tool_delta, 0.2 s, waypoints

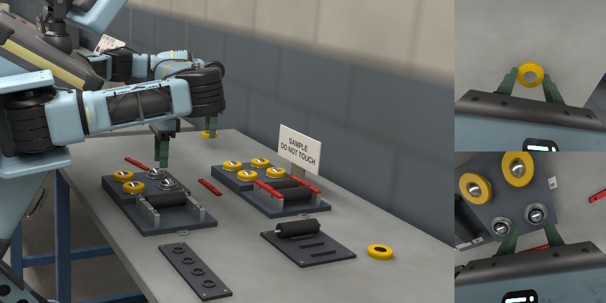R -146 483 1542, 0 100 -1, -31 1 95, 52. L -29 513 1983, -1 100 0, -32 0 95, 52. Base. Camera 564, 2 28 96, 100 -6 0

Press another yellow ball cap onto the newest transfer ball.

R473453489500500498500 L525463466500500500490 B500500500
